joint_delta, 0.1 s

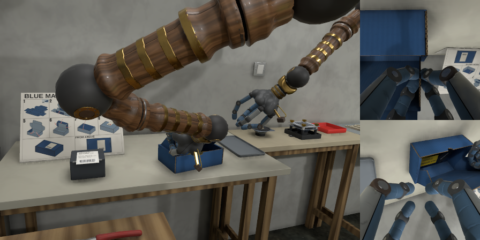R joints 49 107 -132 134 6 -35 93, 613 -132 194, 55 43 -72, 49 53 69, 36, tips 0 -28 179, 27 0 179, 0 27 179, -27 0 179. L joints 54 67 -129 124 -17 -77 55, 668 155 115, 89 -1 -46, -32 71 -62, 4, tips 0 12 178, 11 0 179, 0 -12 178, -11 1 178. Torso joints 451. Base. Camera -192 643 457, 84 -49 -24, -50 -87 5

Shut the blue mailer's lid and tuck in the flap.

R435596512478684571456529t500484500i517500500m500517500r483500500 L500499499499498500501496t501485491i478507486m497519488r521498487 B500500500
